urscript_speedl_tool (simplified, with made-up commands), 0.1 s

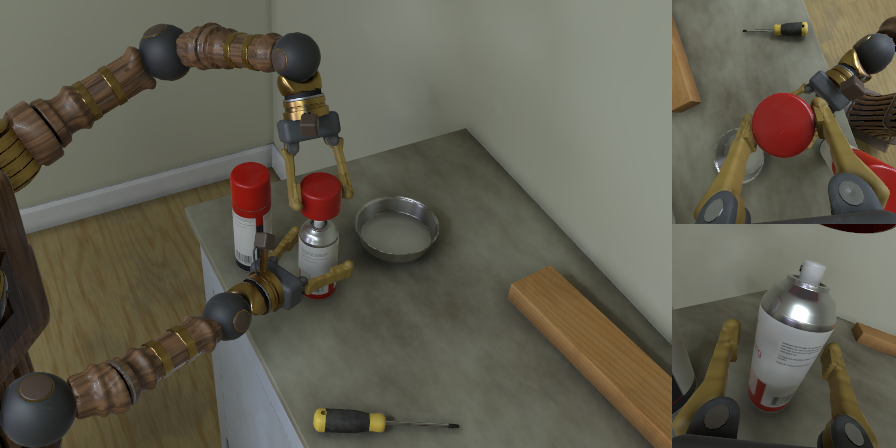R 10 991 964, 65 10 75, 76 0 -65, 100. L 8 859 958, 20 82 -53, -93 0 -36, 65. Camera 1071, 3 69 72, 100 -4 0

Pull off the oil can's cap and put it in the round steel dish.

right: speedl(in_tool([-0.001, -0.003, -0.004, 0.00, 0.00, 0.00]), a=5)
right: rq_move(0)
left: speedl(in_tool([-0.005, -0.018, -0.007, 0.00, 0.00, 0.00]), a=5)
left: rq_move(123)
